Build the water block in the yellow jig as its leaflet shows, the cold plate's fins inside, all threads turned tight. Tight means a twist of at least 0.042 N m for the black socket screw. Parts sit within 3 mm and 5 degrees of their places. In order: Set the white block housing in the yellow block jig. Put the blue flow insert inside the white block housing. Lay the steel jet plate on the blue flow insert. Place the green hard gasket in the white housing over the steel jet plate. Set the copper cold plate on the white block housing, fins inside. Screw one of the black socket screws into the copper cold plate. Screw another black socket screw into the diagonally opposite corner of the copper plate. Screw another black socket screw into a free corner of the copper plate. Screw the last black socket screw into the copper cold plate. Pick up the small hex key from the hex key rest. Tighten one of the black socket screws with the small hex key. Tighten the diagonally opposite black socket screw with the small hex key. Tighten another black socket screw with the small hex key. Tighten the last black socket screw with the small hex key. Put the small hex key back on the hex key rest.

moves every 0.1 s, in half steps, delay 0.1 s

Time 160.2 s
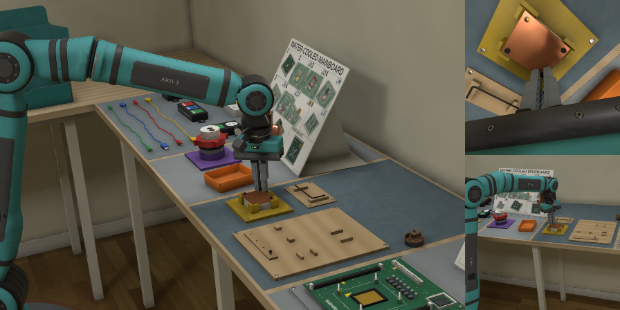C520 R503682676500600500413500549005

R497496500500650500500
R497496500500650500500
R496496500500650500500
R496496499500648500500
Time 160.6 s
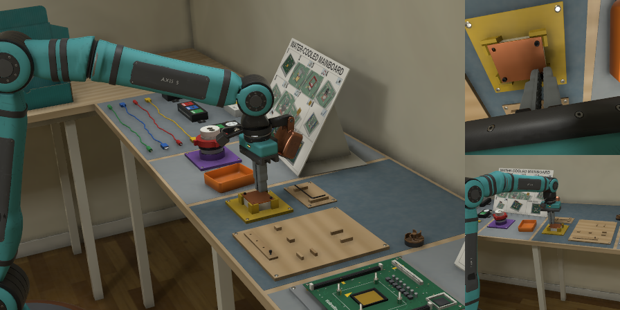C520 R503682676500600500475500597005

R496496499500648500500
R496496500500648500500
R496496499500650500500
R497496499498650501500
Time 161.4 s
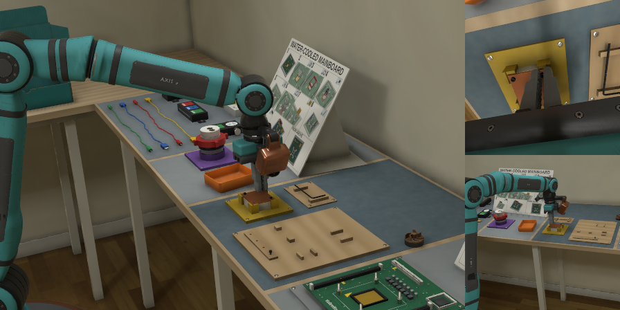C520 R503682676500600500595500531005

R496496500500648500500
R498496500500648500500
R498496499501648502500
R497496499501638502500
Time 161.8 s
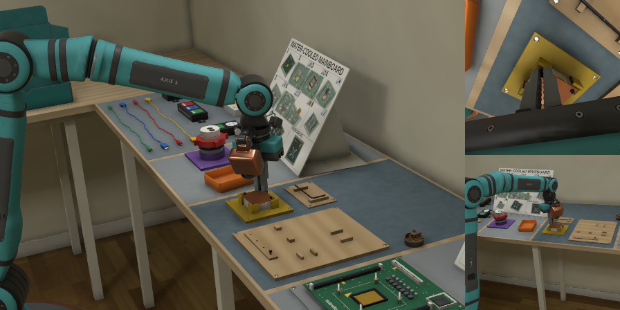C520 R503682676501600500588499453005

R497496500501618502500
R497496500500568500500
R497496501500508500510
R498496499500446500507
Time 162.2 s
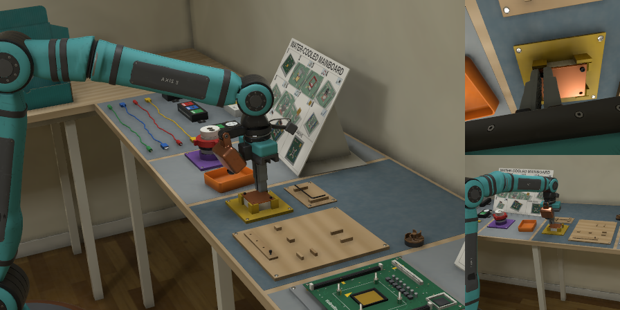C520 R503682676500600500540500409005

R498496499500400500500
R498498499500370500500
R497498500500356500500
R497496500500352500500
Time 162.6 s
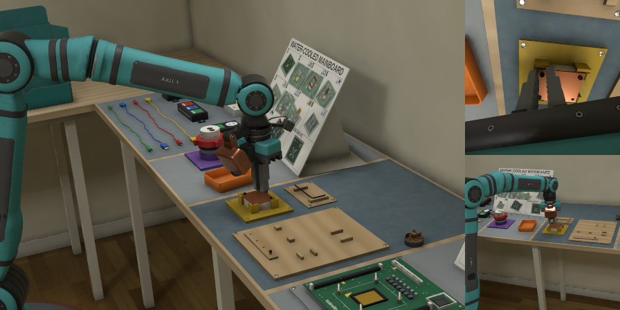C520 R503682676500600500572500431012

R497496499499352498500
R497496499499352498500
R496496499500350498500
R496498500500350500500
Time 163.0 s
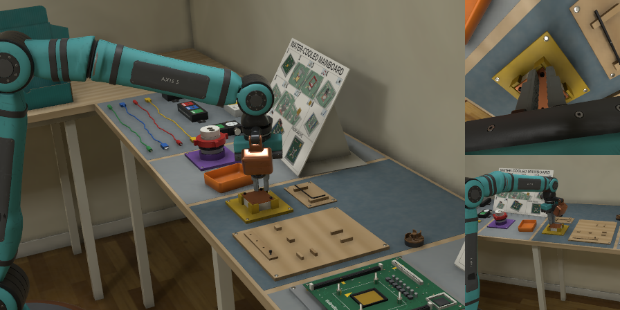C520 R503682676500600500600500503012

R498498500500350500500
R498498499500350500500
R497496500500350500500
R497496500500350500500
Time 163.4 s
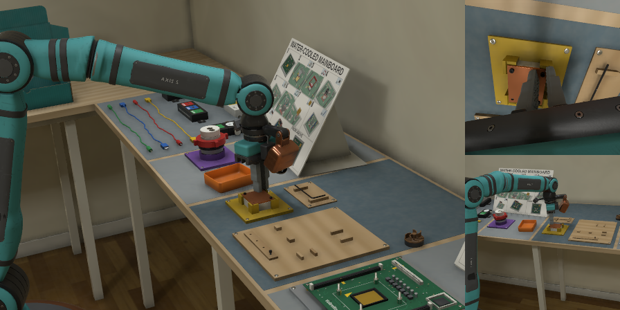C520 R503682676500600500567500574012

R497496499500352500500
R497498499500352500500
R498498500500352500500
R498496500500350500500
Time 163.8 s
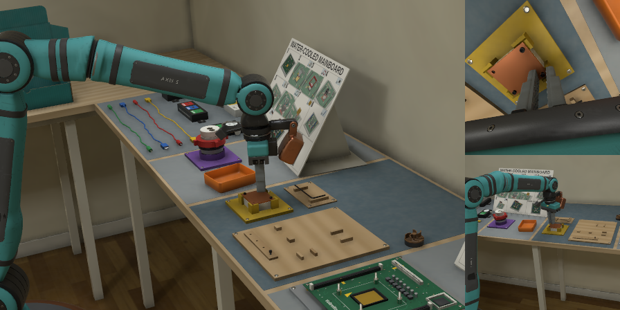C520 R503682676500600500493500600012

R498496499500350500500
R498496499500350500500
R497498500500350500500
R497498500500350500500
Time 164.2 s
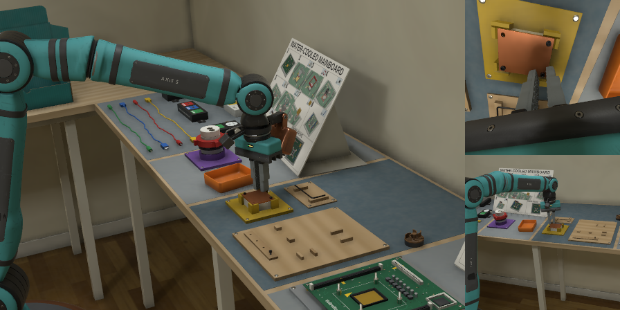C520 R503682676500600499417501556012

R497498499500350500500
R498496499500350500500
R498496500500352500500
R498496500500352500500
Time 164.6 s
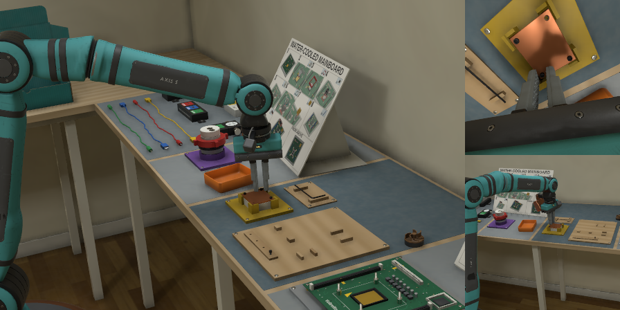C520 R503682675501600500402501479012

R498496499500352500500
R498498499499356502500
R497498500499374502500
R497498500500400500500
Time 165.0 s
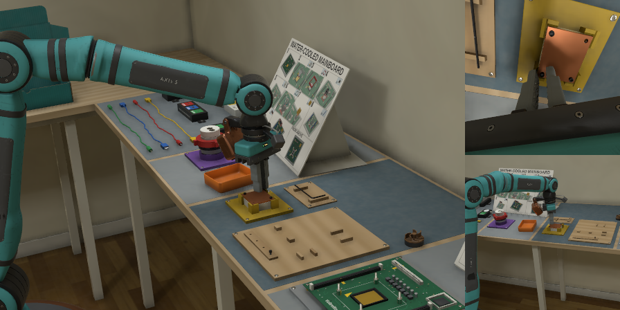C520 R503682675500600500446500416012

R498496501500438500500
hold
R498496501
hold
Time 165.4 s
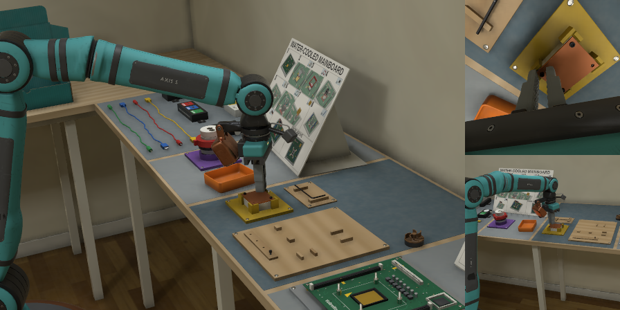C520 R503682676500600500478500402012

hold
R496498499500524500488
R498500498500552500500
R498500498500592500500
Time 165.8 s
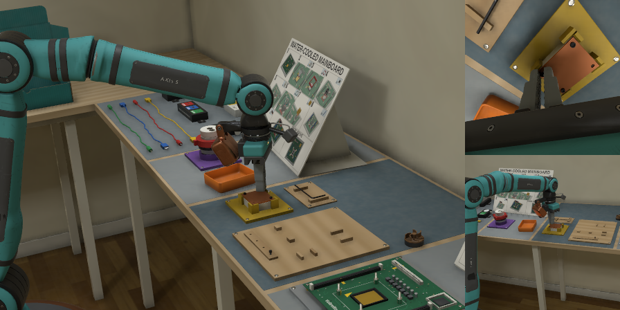C520 R503682676500600500475500403006

R498500499500620500500
R497500499500638500500
R497500499500646500500
R497500500500650500500
